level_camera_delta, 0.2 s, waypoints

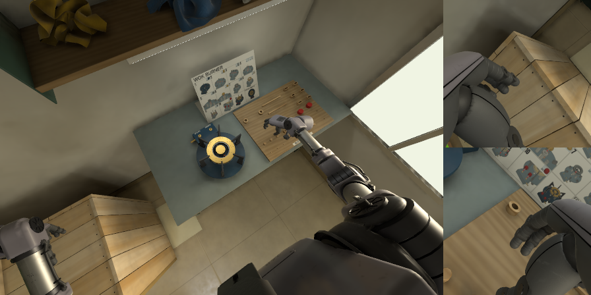R 292 857 443, -1 100 1, -71 -2 71, 50, tips 15 14 124, 23 79 126, 5 79 125, -11 40 66, -27 38 59. L -577 651 -118, 10 81 -57, 56 -52 -65, 96, tips 15 12 123, 26 -105 124, 5 -106 125, -16 -106 122, -40 -102 103. Base. Camera 943, 0 93 36, 100 0 0

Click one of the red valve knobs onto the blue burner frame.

R544518514499497498501t500500500i500500500m500500500r500500500l500499500 L500500501500500500500 B500500500
